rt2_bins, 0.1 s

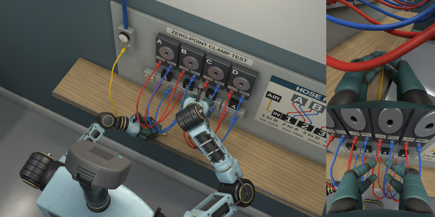R 540 -106 323, 71 11 -69, 15 -99 0, 16, tips 19 -16 131, 19 16 131, -19 17 131, -19 -17 131. L 521 51 28, 43 -81 -40, -88 -47 0, 0, tips 19 5 133, 19 -7 134, -19 -5 133, -19 15 134. Base. Camera -239 -321 1559, 48 22 -85, 44 -90 2

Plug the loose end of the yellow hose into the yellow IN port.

0 128 128 128 128 128 128 218 128 128 128 128 128 128 128 128 128 128 128 128 128 128 128 128 128 128 255 128 124 126 128 133 125 128 134 125 128 127 126 128 128 128
